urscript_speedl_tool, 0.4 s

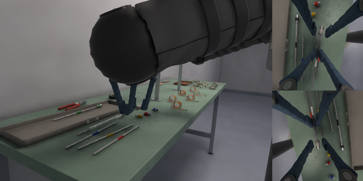R 16 186 707, -12 97 -21, -84 1 54, 32. L -27 186 638, 11 98 17, 84 1 -55, 4. Camera 1067, 1 18 98, 100 -4 0

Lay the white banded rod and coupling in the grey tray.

speedl(in_tool([-0.039, -0.001, -0.075, 0.00, 0.00, 0.00]), a=5) # right
rq_move(189) # right
speedl(in_tool([0.001, -0.011, 0.001, 0.00, 0.00, 0.00]), a=5) # left
rq_move(255) # left
